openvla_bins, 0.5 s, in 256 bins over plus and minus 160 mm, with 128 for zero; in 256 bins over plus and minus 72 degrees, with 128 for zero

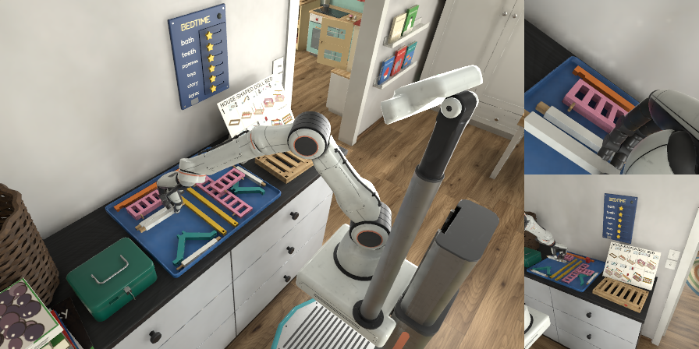R -336 124 1376, -2 74 67, -72 -48 51, 12, tips 22 50 176, 33 83 178, 9 83 178, -14 60 80, -31 59 72. Base. Camera 1086, 2 -75 -67

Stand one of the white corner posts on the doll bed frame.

130 116 136 129 130 128 0 128 128 128 128 128 128 128 128 128 128 128 128 128 128 128 128 128 128
